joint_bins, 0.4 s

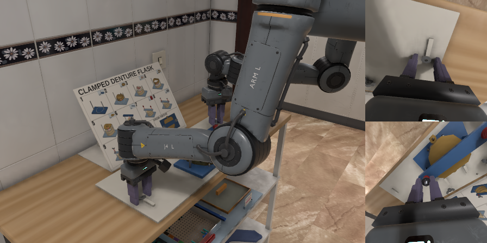R joints 2 6 -38 101 33 -101 35, 376 -79 137, 0 0 -100, 49 87 0, 21. L joints 1 11 1 80 -50 -75 49, 400 278 20, 0 0 -100, 0 100 0, 42. Torso joints 664. Base. Camera -168 791 633, 56 -70 -44, -78 -62 -1

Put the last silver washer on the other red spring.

128 128 127 128 128 128 129 104 129 127 129 127 127 126 128 5 128 128 128 128
